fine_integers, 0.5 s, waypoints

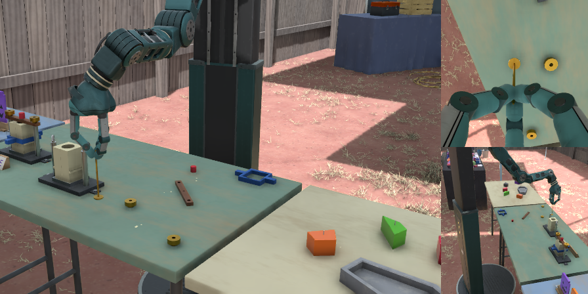R 602 -67 153, 0 0 -100, -50 87 0, 0, tips 0 -7 152, 5 3 152, -9 5 152. Base. Camera 1579 559 555, -90 -30 -32, -33 95 2
60235,-6719,15285,-8138,30295,23,0,0,-714,15228,493,284,15210,-857,495,15217,0,0,0

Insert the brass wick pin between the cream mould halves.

55150,-14519,22138,-4027,31121,-61,49,0,294,14622,-808,-416,14410,544,-306,14367,7,0,0
